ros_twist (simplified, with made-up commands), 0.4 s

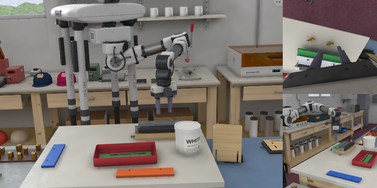R 661 45 921, -1 -1 -100, 4 100 -1, 48. Camera 1985 -743 1422, -86 44 -26, 46 88 -4

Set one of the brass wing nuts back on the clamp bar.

twist: {linear: {x: -0.003, y: 0.001, z: -0.027}, angular: {x: 0.00, y: 0.00, z: -0.04}}
gripper: {position: 0.048}
